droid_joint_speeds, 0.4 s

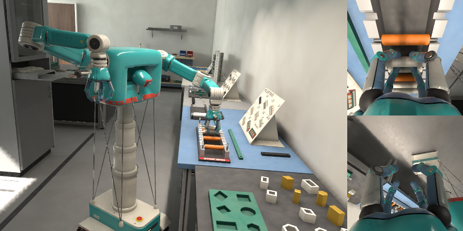R joints 66 117 -60 122 112 -86 -101, 303 -481 303, 1 -1 -100, -57 82 -1, 42, tips 0 -28 123, 28 0 123, 0 27 123, -28 0 123. L joints 68 23 -63 65 -110 87 -53, 535 109 69, 0 0 -100, -26 -97 0, 29, tips 0 21 122, 21 0 122, 0 -21 122, -21 0 122. Torso joints 481. Base. Camera 1125 -1227 559, -51 81 -27, 83 55 6

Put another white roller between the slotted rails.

[0.00, 0.00, 0.00, 0.00, 0.00, 0.00, 0.00, 0.67, 0.000, 0.000, 0.000, 0.000, 0.000, 0.000, 0.000, 0.000, 0.000, 0.000, 0.000, 0.000, -0.04, -0.04, -0.04, -0.08, -0.03, -0.08, -0.04, 0.89, 0.000, 0.000, 0.000, 0.000, 0.000, 0.004, 0.003, -0.001, 0.002, 0.000, 0.000, 0.000, 0.000, 0.000, 0.000, 0.000]
